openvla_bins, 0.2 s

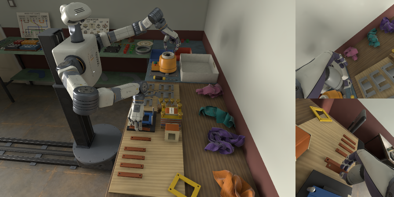R -44 156 995, 2 80 61, -17 60 -78, 6, tips 15 36 124, 23 57 124, 6 57 124, -10 43 56, -22 41 51. L 151 -321 1170, 1 79 61, -99 -5 9, 42, tips 15 -18 124, 24 -75 125, 6 -75 125, -10 -40 66, -22 -39 60. Base. Camera 807, -2 -79 -61

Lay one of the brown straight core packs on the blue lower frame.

132 114 148 128 124 126 1 128 128 128 128 128 128 128 128 128 128 128 128 128 128 128 128 128 128 128 128 128 110 128 128 128 128 128 128 128 128 128 128 128 128 128 128 128 128 128 128
